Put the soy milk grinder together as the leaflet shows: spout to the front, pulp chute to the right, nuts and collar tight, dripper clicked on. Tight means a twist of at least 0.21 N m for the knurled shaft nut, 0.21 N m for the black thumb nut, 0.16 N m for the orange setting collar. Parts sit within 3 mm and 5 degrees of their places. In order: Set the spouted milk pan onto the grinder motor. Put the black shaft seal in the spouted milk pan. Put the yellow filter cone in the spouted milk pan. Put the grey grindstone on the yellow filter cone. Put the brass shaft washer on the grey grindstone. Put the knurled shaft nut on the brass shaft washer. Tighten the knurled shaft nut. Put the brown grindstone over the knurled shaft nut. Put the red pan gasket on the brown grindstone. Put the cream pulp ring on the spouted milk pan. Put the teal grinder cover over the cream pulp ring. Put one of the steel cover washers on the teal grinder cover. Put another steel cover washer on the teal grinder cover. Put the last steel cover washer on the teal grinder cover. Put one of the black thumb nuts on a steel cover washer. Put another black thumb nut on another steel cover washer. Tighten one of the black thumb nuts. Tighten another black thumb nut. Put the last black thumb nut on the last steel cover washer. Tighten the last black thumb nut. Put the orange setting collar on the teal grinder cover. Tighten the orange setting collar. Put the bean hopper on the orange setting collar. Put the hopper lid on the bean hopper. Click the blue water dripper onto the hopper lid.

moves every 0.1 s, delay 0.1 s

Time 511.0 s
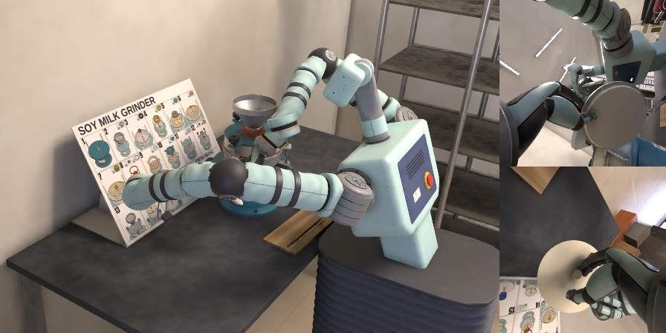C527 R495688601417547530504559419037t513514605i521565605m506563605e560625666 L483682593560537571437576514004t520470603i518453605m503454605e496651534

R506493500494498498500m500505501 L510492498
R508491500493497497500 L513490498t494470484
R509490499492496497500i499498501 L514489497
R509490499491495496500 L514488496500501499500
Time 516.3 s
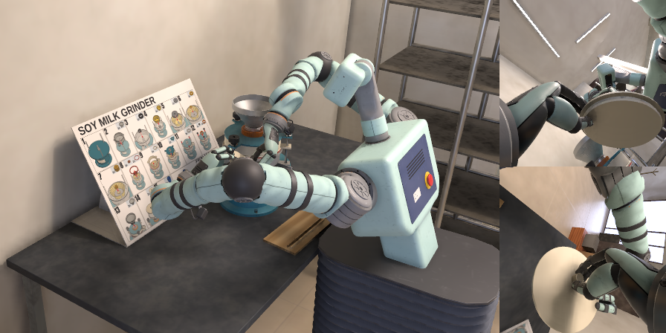C527 R509676594433574492523511403009t513530602i519554605m504551604e561634686 L496669588571517569477597500010t508474604i518454605m502449607e504645520

Lt502501500i500498500m500498499
Lt502503500i500495500m500496499
Lt503509500i500489500m500490499
Lt504515500i500484500m501487499
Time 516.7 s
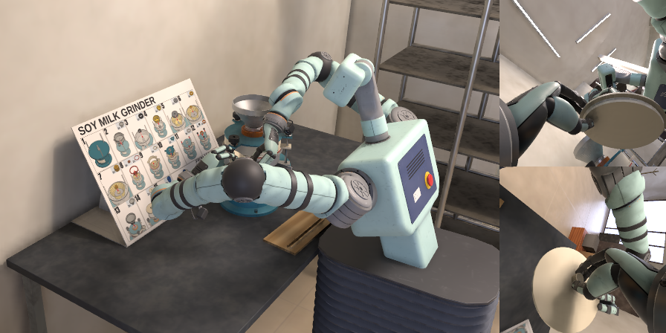C527 R509676594433574492523511403009t513531602i519554605m504551604e561634686 L496669588571516569477597500019t510478604i518448605m502444606e504645520

Lt503517499i500483500m501486499
Lt501509500m501491500
Lt500503500m501496500
Rt503520491m501490496
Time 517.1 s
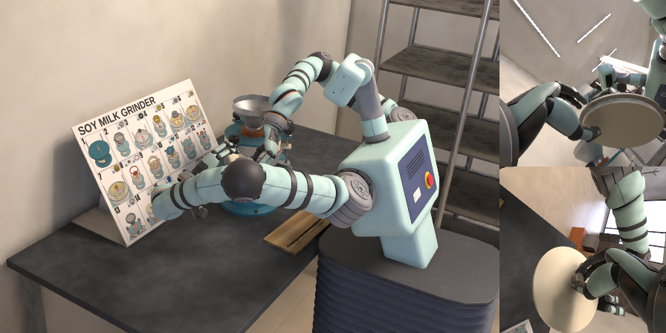C527 R509676594433574492523511403009t513531602i519554605m504551604e561634686 L496669588571516569477597500047t513491604i518432605m503431605e504645520

L500495497t500499500
L497492493
Rt501519491m500491495 L493489488
Rt500513495i499491497m499494497 L491487485500500499500
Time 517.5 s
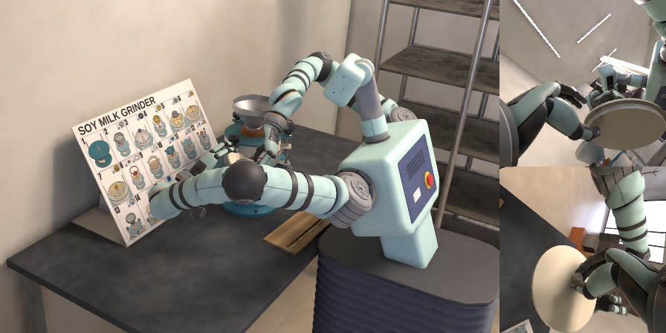C527 R509676594433574492523511403009t515530603i520554605m506550605e561634686 L493666585571516569477597500047t513491604i518432605m504431605e505646518

L491487485
L492488486
L494490488
L497492492
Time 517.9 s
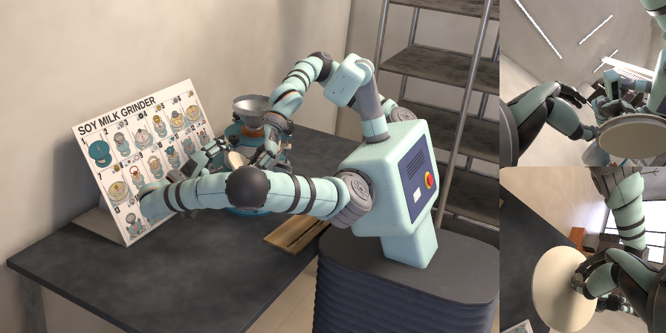C527 R509676594433574492523511403010t515530603i520554605m505550605e561634686 L489662579571516569478598500047t513491604i518432605m504431605e506647515

L500494496
hold
hold
R502487508500499497500
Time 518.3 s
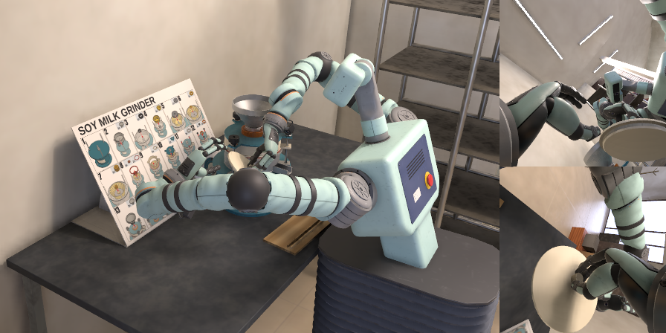C527 R509676594433574492523511403010t515530603i520554605m505550605e561634686 L488661578571516569478598500047t513491604i518432605m504431605e506647514

R502476516500498493500
R501470521500498492500t500515494i498490497 L503497500
R501468524501498493500t500517493i498489497m500492496
R502467525501498493500t501520491i498488496m500491495
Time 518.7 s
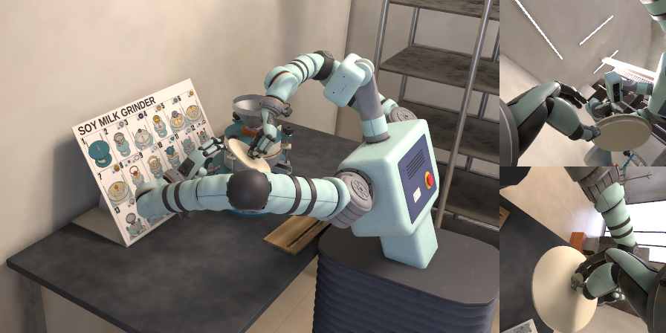C527 R509664603442581491527509404009t514530603i520554605m504550605e563634690 L488661578571516569478598500047t513491604i518432605m504431605e506647514

R503468526500498492500t501521491i498487496
R502470528500499492500
R501471529501499493500
R502472531501498492500
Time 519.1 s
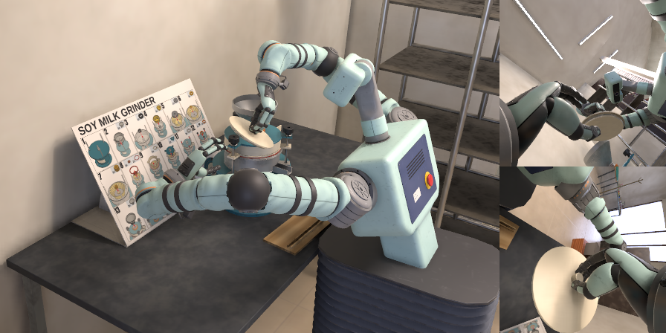C527 R509652615452587490531506405009t514531603i519554605m505550604e567631693 L488661578571516569478598500047t513491604i518432605m504431605e506647514

R502474532501498492500
R502476533502498492500
R502478534502498491500
R502480535502498490500
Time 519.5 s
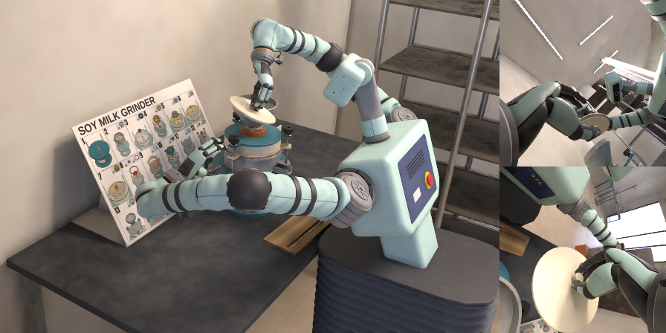C527 R509642629464593490535503406009t514531603i519554605m505550604e569628693 L488661578571516569478598500047t513491604i518432605m504431605e506647514

R502483536502498490500 L502498500
R502488538502498490500
R502492539502498490500
R502498539503497490500
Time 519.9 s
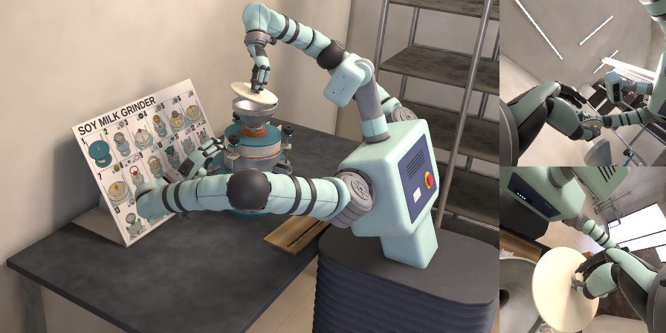C527 R509637646478597491539500408009t514531603i519554605m505550604e569626690 L488662578571516569478598500047t513491604i518432605m504431605e506647514

R502504537503497489500
R503512530503498489500
R503519523503498491500
R502522513502499495500
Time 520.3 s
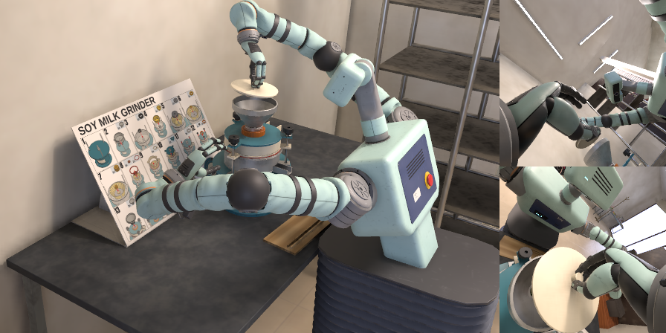C527 R510643659494600494542497409009t514531603i519554605m505550604e566627688 L488662578571516569478598500047t513491604i518432605m504431605e506647514

R503520504
R503511500
R503502500
hold
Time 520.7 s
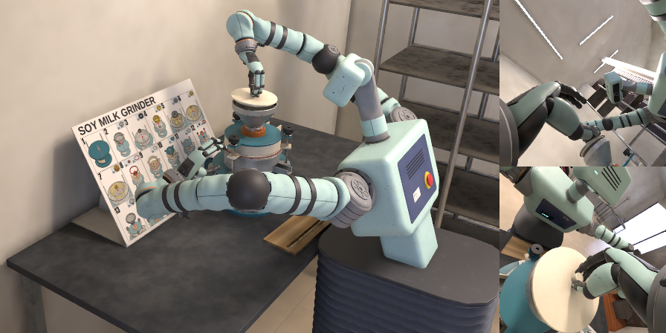C527 R510648660495600494542497409009t514531603i519554605m505550604e567630691 L488661578571516569478598500047t513491604i518432605m504431605e506648514

hold
hold
hold
R503499499
R504500499
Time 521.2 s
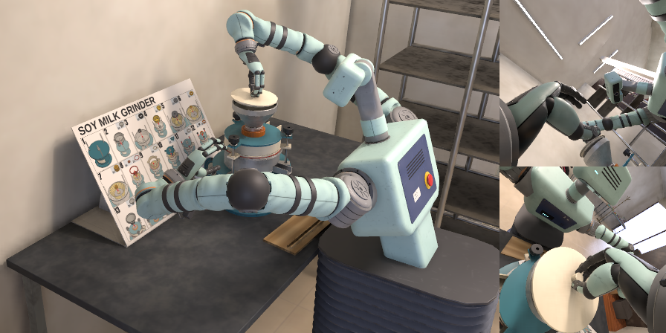C527 R510648660495600495542497409009t514531603i519554605m505550604e567630691 L488662578571516569478598500047t513491604i518432605m504431605e506648514

hold
hold
hold
R502499500500500496500
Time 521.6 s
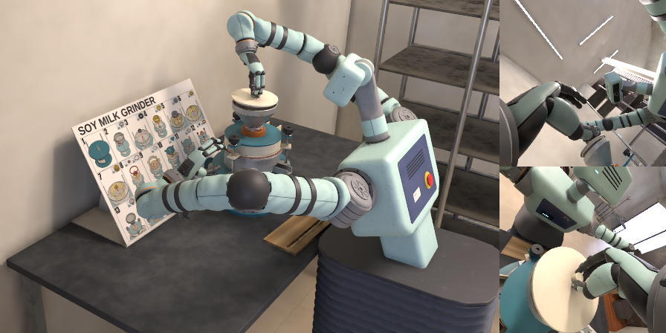C527 R510649660495600495542497409009t514531603i519554605m505550604e567630692 L488662578571516569478598500047t513491604i518432605m504431605e506648514

R502500500499500494500
R502503499499500496500
R502505499
R503505500
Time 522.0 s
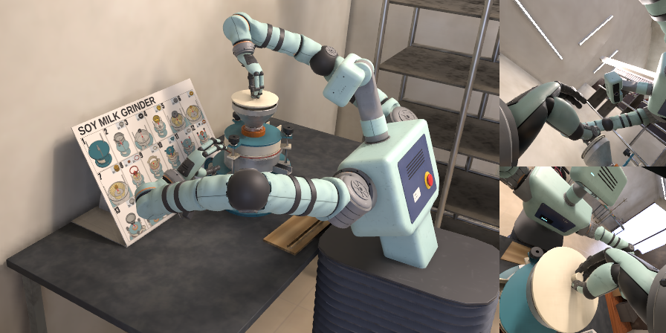C527 R510650660501600494542494410009t514531603i519554605m504550604e565631690 L488662578571516569478598500047t513491604i518432605m504431605e506648514

R504504500t500520490i498486495
R503502500
hold
hold
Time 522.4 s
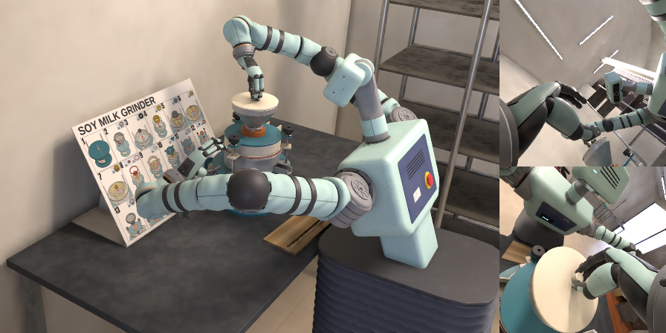C527 R510651660501600494542494410009t514531602i519555605m504551604e565632691 L488662578571516569478598500047t513491604i518432605m504431605e506648514

R503499499
hold
hold
Rt500515494i499489497m500492497
Rt500505498i500496499m500497499
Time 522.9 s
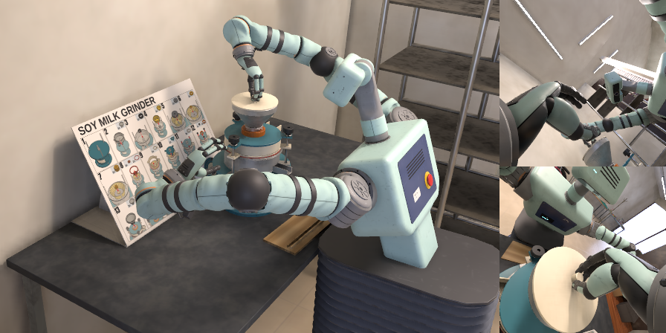C527 R510651660501600494542494410009t514531602i519555605m504551604e565632691 L488662578571516569478598500047t513491604i518432605m504431605e506648514

Rt500499500i500501500m500501500
Rt500499500i499501500m500501500
Rt500499500i499502500m500502500
Rt500498500i500502500m500502500
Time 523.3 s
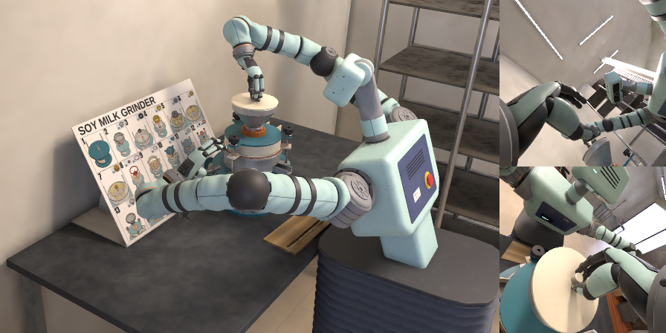C527 R510651660501600494542494410013t514529603i519556606m504552605e565632691 L488662578571516569478598500047t513491604i518432605m504431605e506648514

Rt500494500i500506499m500506499
R503497500t500495501i500502500m500504500
R503488500500501500500t499490501i500506500m501508500
R503480502501503500500t499486501i500510500m501512501
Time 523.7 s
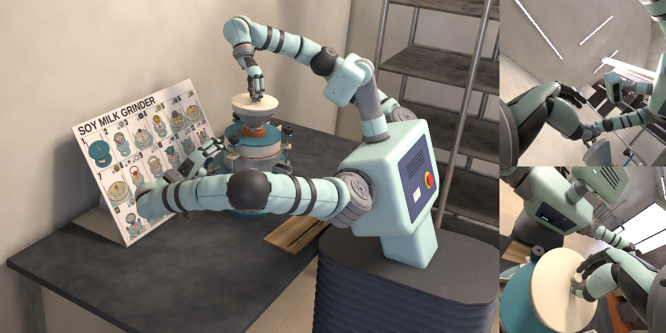C527 R510650660501600494542494409022t514524603i519560605m504557604e565631690 L488662578571516569478598500047t513491604i518432605m504431605e506648514

R504480509501511500500t499482501i501515500m501516501
R505486518501521500500t500484501i501513500m500514501
R507494530501527500500i500507500m500509500
R508499537501530501500
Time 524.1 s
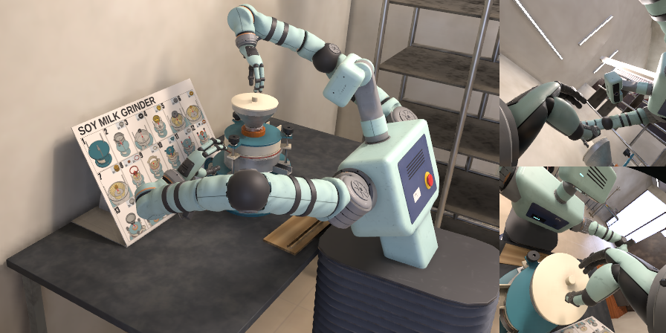C527 R511643666500600496521496402057t513505605i520575606m505574606e571629696 L488662577571516569478598500047t513491604i518432605m504431605e506647514

R508505540501532501500
R507510540500532500500
R507516541500532499500
R507522541501532499500
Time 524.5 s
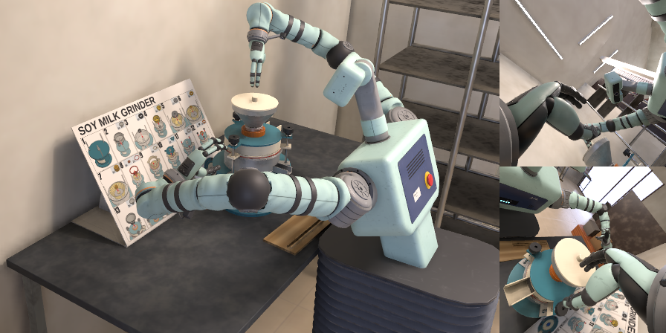C527 R512647684498600497473497404062t513502605i520576606m505577605e586633713 L488661578571516569478598500047t513491604i518432605m504431605e506648514

R507530540501531499500
R507537539501530499500
R506543534501526500500
R505547528500522500500e523516514
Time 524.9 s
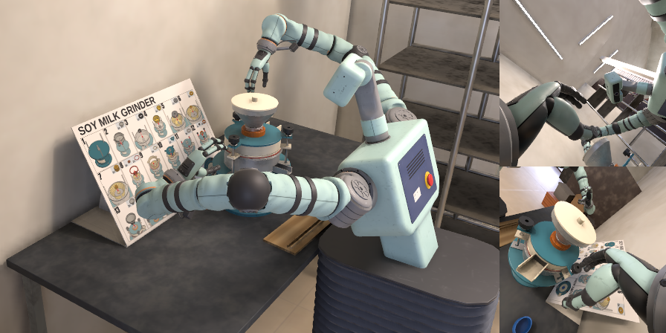C527 R514663702499600499432499427062t513502605i520576606m505577605e600641723 L488661578571516569478598500047t513491604i518432605m504431605e506648514

R504550522500519500500e519516511
R504552518500516500500
R503554514500513500500
R502554511501511500500
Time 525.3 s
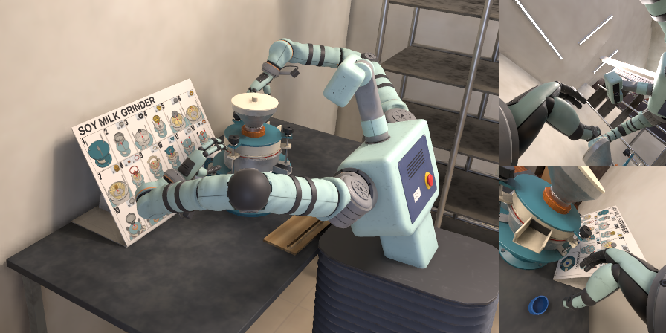C527 R515686711500600499415499448062t513502605i520576606m505577605e608649728 L488661578571516569478598500047t513491604i518432605m504431605e506648514

R502555508501509500500
R502554505500507500500
R502549503500505500500
R502543502500503500500
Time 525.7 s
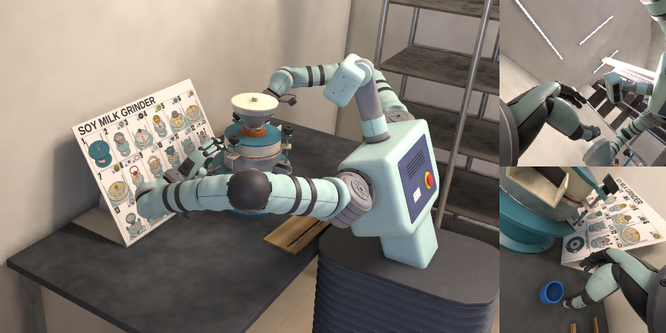C527 R516711714500600500409500459062t513502605i520576606m505577605e608657730 L488661578571516569478598500047t513491604i518432605m504431605e506648514

R502530500500502500500
R501517500
R501507500
hold
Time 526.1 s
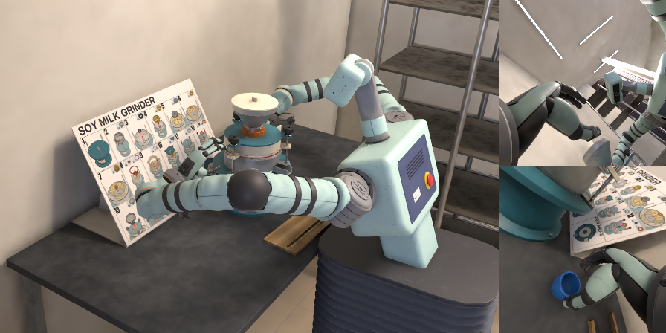C527 R516723715500600500408500462062t513502605i520576606m505577605e608661731 L488661578571516569478598500047t513491604i518432605m504431605e506648514

R501499499
hold
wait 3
R500497499
hold
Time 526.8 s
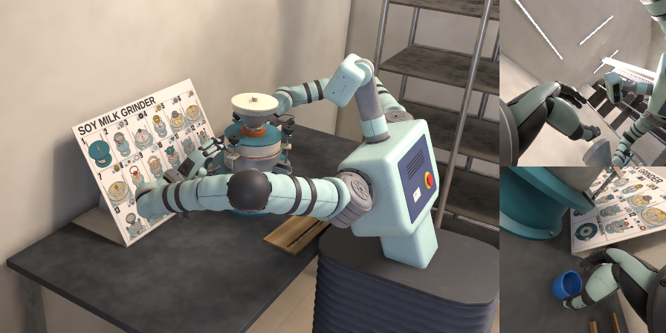C527 R516723715500600500408500462062t513502605i520576606m505577605e607661731 L488661578571516569478598500047t513491604i518432605m504431605e506648514

hold
hold
R500508500500501500500
R500516500
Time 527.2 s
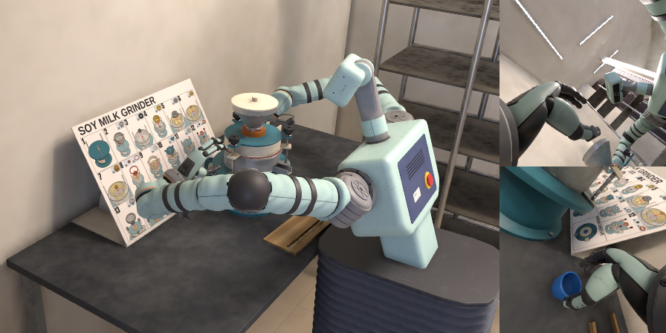C527 R515724715500600500407500462062t513502605i520576606m505577605e607661731 L488661578571516569478598500047t513491604i518432605m504431605e506648514

R501517500
R501513500
R501506500
R501500500
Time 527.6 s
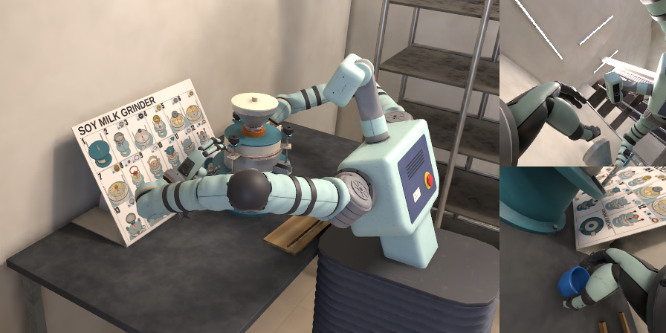C527 R515730715500600500407500462062t513502605i520576606m505577605e606664731 L488661578571516569478598500047t513491604i518432605m504431605e506648514

hold
Rt500501500i500499500m500497500
Rt500503500i500497500m500495500
Rm500495500
Rt500504500i500497500m500495500
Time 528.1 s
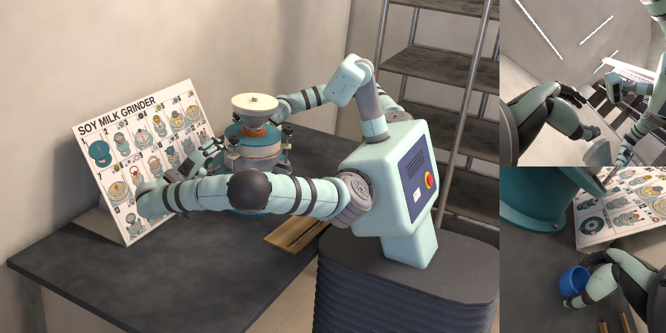C527 R515730715500600500407500462057t513504605i520574606m505572605e606664731 L488661578571516569478598500047t513491604i518432605m504431605e506648514

Ri500497500m500495500
Rt500503500i500496500m500495500
Rt500503500m500495500
Rt500503500i501496500m500495500
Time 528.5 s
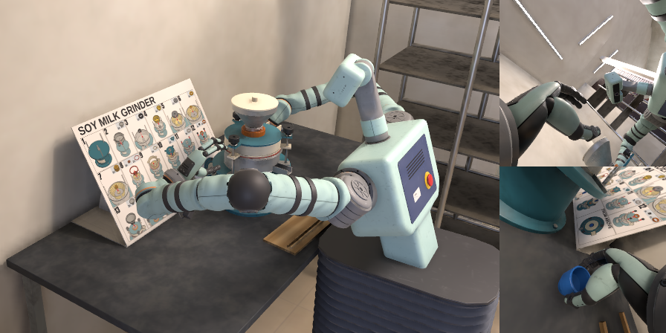C527 R515730715500600500407500462048t513507605i519570606m505567605e606664731 L488661578571516569478598500047t513491604i518432605m504431605e506648514

Rt500504500i501496500m500495500
Rt500499500i500496500m500499500
Ri500495500
Ri500495500
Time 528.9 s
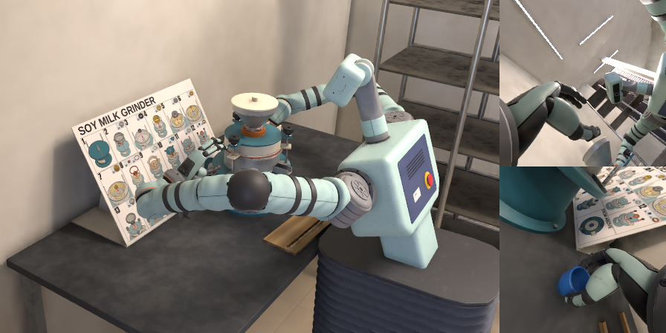C527 R515730715500600500407500462045t513507605i520565606m505565606e606664731 L488661578571516569478598500047t513491604i518432605m504431605e506648514

Ri500494500
Rt500506500i500497499m500496499
Rt501521497i499492498m500490497
Rt502533493i498487496m500485495
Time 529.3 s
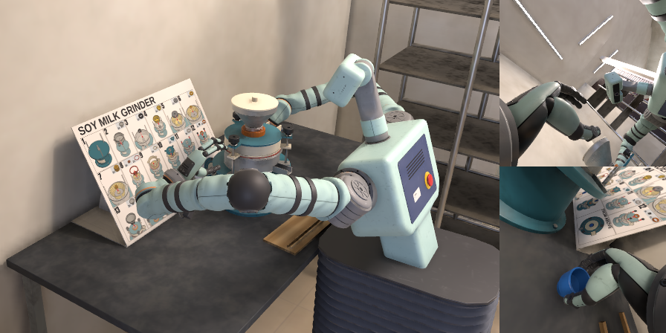C527 R515730715500600500407500462042t513508605i520563605m505563605e606664731 L488661578571516569478598500047t513491604i518432605m504431605e506648514

Rt503535491i498484496m500485495
Rt503535490i498481495m499482494
Rt502528494i498485497m499485496
Rt502525495i498486497m500487496
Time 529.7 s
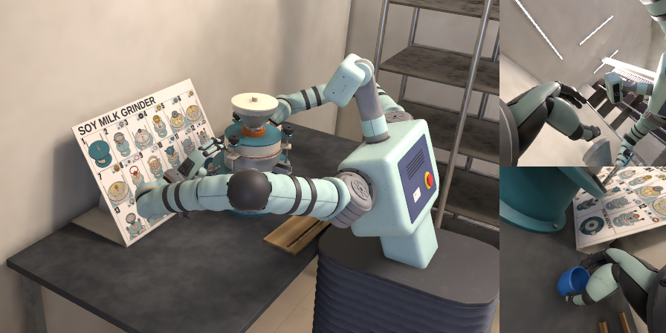C527 R515730715500600500407500462040t513510605i520563605m505562605e606664731 L488661578571516569478598500047t513491604i518432605m504431605e506648514

hold
R501496499
R501484499e500493499
R501470500e501486498
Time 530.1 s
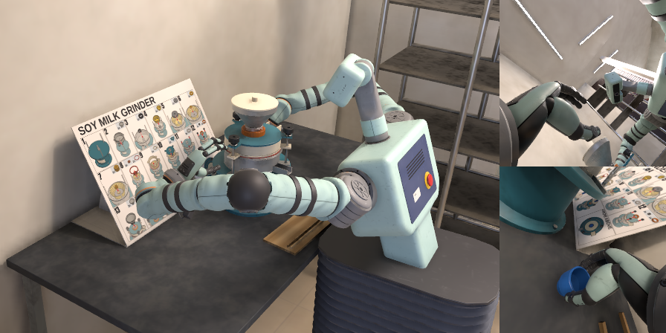C527 R515728715500600500407500462041t513509605i520563605m506562605e606663731 L488661578571516569478598500047t513491604i518432605m504431605e506648514

R501455499
R501445497500499500500
R501442495500498500500t501527494m499487496
R500442494t502531492i498484496m499485495
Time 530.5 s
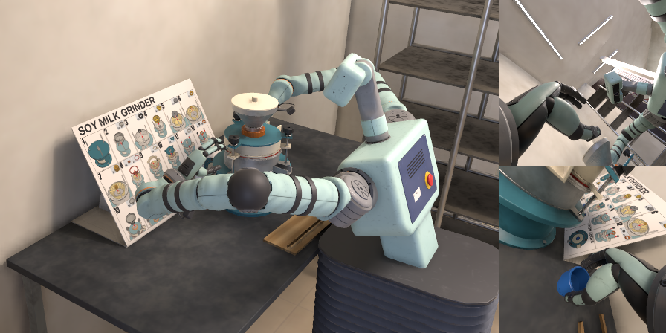C527 R515706714500600500408500461041t513509605i520563605m505562605e609654730 L488661578571516569478598500047t513491604i518432605m504431605e506648514

R500441491500498500500t502534491i498482496m499483494
R500442489500497500500t502535490i498481495
R499443486500497500500
R499444482500497500500t502532492i499483496m500484495e489478490
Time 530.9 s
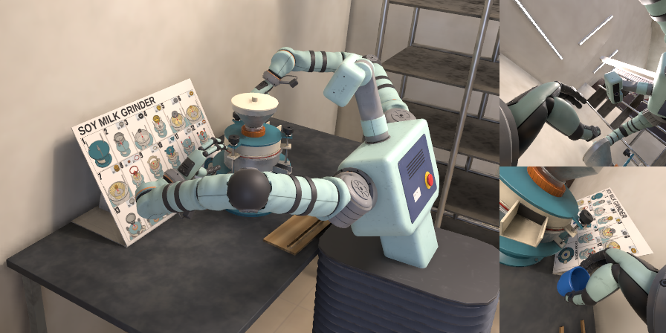C527 R515681709500600500409500458040t513510605i520563605m505562605e608645727 L488661578571516569478598500047t513491604i518432605m504431605e506648514

R499445478500497500500t501525495i499486497m500488496e487476488
R499446474500496500500
R498450470500495500500
R497454466500494500500
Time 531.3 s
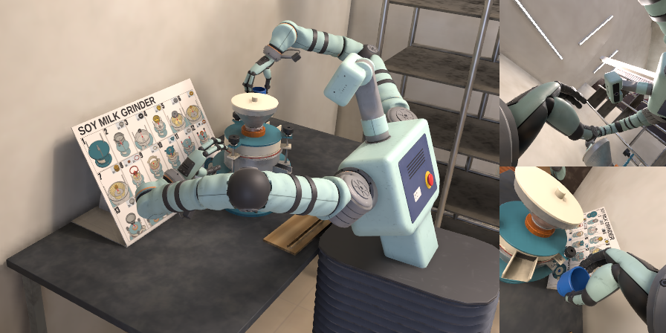C527 R514658698500600500412500452040t513509605i520563605m505562605e603635721 L488661578571516569478598500047t513491604i518432605m504431605e506647514

R497458461500494500500
R497461457500493500500
R497466453500492501500
R496472451499492501500
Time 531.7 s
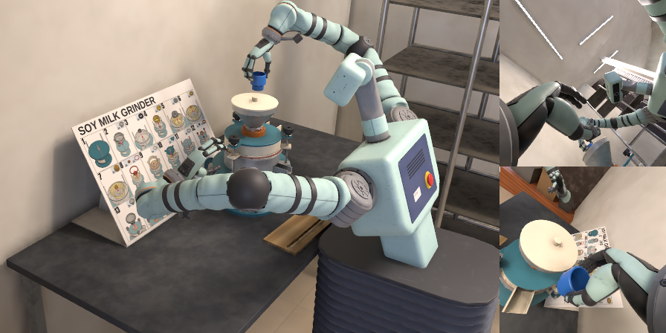C527 R512641679500600501418500443040t513509605i520563605m505562605e594627713 L488661578571516569478598500047t513491604i518432605m504431605e506647514

R496480452499492500500t500526495
R497489456500492500500t501529493i498485496m500486495
R499501470500494501500t501532492i498483496m500484495
R501509485499496501500t501526495i498487497m500488496
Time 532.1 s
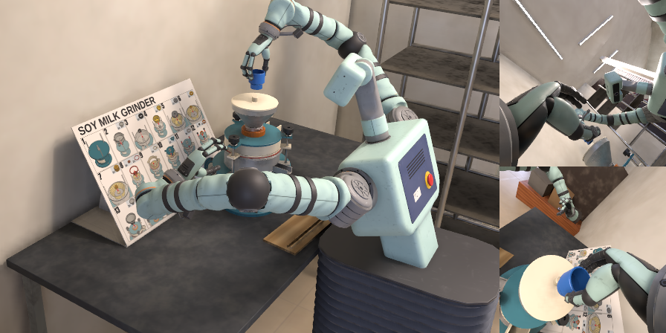C527 R511637660500600501425501434040t513509605i520562605m505562605e587623705 L488662577571516569478598500047t513491604i518432605m504431605e506647514

R502507496
hold
hold
hold
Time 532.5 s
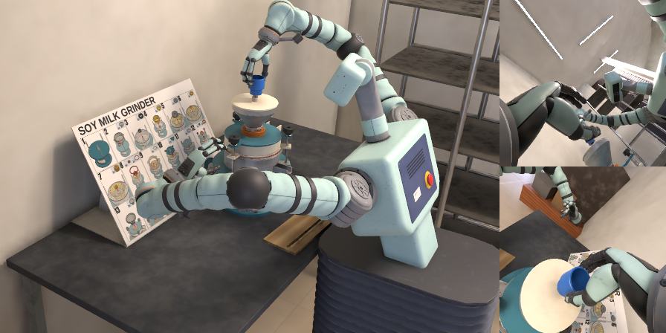C527 R511639659500600500426500433041t512509605i520563605m505562605e587624706 L488661578571516569478598500047t513491604i518432605m504431605e506647514

R500501499
R499503499
R500505500
R502506500
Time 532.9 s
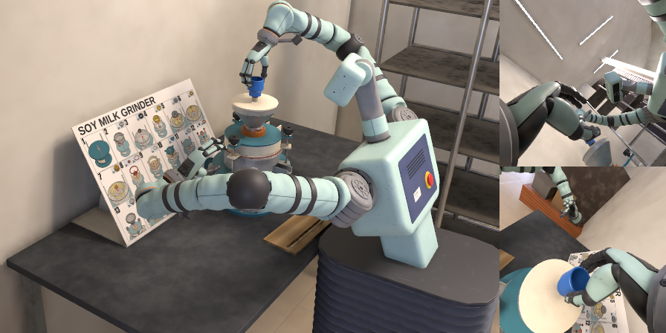C527 R510641659500600500426500433041t512509605i520563605m505562605e586625707 L488662578571516569478598500047t513491604i518432605m504431605e506647514

R502505500
R501505501t502527494i499486497m500487496
R501506501t502531493i499484496m500485495
Rt503534491i498483495m500484494
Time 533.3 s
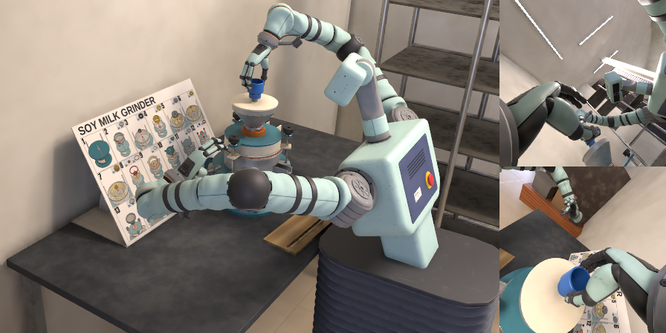C527 R510643659500600500426500433040t512509604i520562605m505562605e586626708 L488662577571516569478598500047t513491604i518432605m504431605e506647514

Rt502527495i498486497m500487496
Rt502526495i498487497m500488496
hold
hold
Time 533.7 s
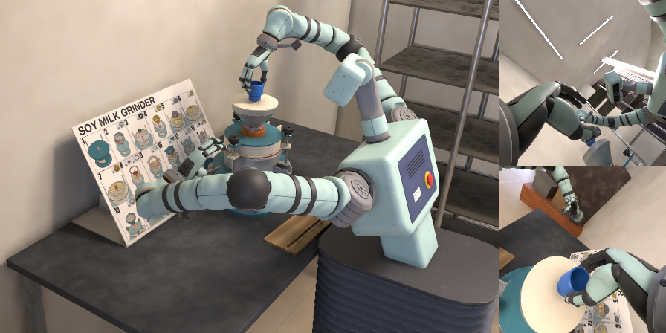C527 R510643659500600500426500433041t512509605i520562605m505562605e587626708 L488661578571516569478598500047t513491604i518432605m504431605e506647514

hold
R502499501
hold
R502498501
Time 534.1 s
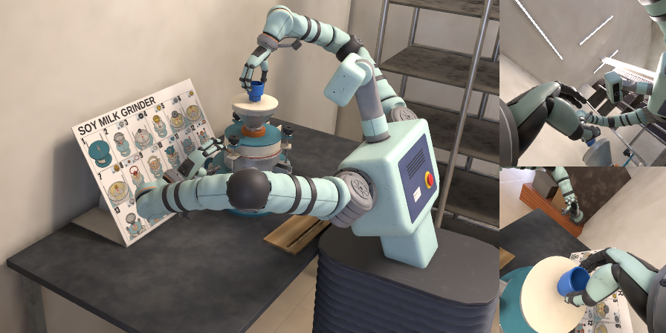C527 R510643659500600500426500433041t512509605i520562605m505562605e587626708 L488661578571516569478598500047t513491604i518432605m504431605e506647514

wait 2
R502500500
R502503500
R502505500
R502505500
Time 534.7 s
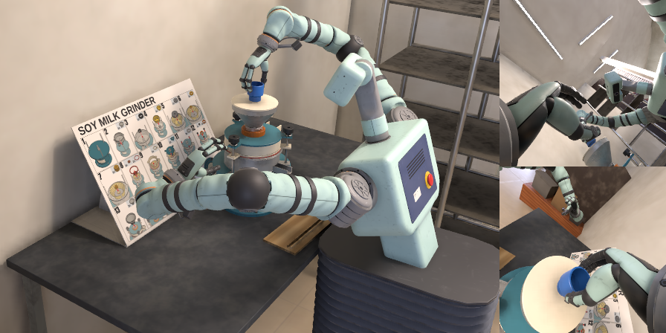C527 R510644659499600500426499433041t512509605i520562605m505562605e587626708 L488661578571516569478598500047t513491604i518432605m504431605e506647514

R501507500t503528494i499486497m500487496
R501509501t503531493i498485497m500485496
R501510501t504534491i498483496m499484495
R500511501t503535490i498482495m499483494
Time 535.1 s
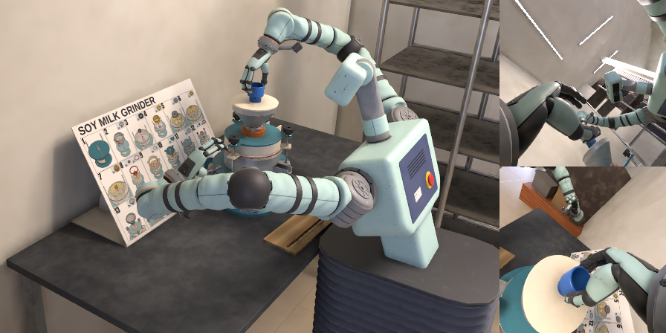C527 R511645659499600500426499433040t512509604i520562605m505562605e587627709 L488661577571516569478598500047t513491604i518432605m504431605e506647515

hold
R501510501
hold
R501509502
